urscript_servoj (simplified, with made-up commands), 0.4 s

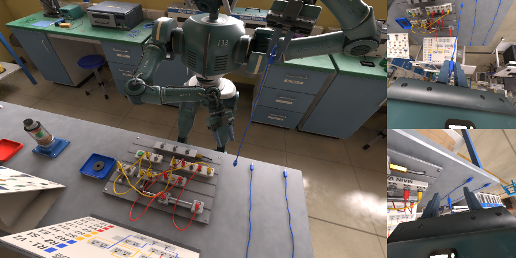R joints 74 4 -96 112 34 -74 70, 361 153 104, 46 45 -76, -70 71 0, 56. L joints 143 65 -85 119 111 -92 41, 362 223 491, 61 -22 -76, 34 94 0, 13. Torso joints 387. Base. Camera 860 141 710, -65 -17 -74, -27 96 1
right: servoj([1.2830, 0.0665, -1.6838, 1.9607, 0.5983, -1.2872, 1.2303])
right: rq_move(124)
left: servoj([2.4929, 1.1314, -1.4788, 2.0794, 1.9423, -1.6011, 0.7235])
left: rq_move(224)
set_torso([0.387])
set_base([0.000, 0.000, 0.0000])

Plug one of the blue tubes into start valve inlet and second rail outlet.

left: rq_move(254)
